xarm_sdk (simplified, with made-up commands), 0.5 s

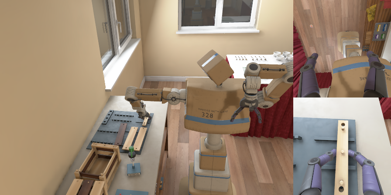R -287 -551 27, -58 3 -82, 5 100 0, 24, tips 0 -20 146, 0 21 146. L 250 132 438, 0 0 -100, 0 -100 0, 126, tips 0 75 146, 0 -74 147. Base. Camera 1436 -178 1271, -85 -17 -50, -17 98 -6
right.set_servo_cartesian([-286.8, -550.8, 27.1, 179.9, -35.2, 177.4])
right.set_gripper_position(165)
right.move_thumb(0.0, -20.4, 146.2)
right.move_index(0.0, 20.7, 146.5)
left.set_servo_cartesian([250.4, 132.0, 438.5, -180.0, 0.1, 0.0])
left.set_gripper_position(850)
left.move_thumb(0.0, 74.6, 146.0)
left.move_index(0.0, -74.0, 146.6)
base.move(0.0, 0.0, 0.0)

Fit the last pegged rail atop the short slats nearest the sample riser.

right.set_servo_cartesian([-287.1, -550.4, 43.6, 179.9, -35.2, 177.7])
right.set_gripper_position(57)
right.move_thumb(0.0, 9.4, 130.7)
right.move_index(0.0, -20.8, 123.0)
left.set_servo_cartesian([250.3, 131.8, 438.5, -179.9, 0.2, 0.0])
base.move(-0.2, 0.1, 0.0)
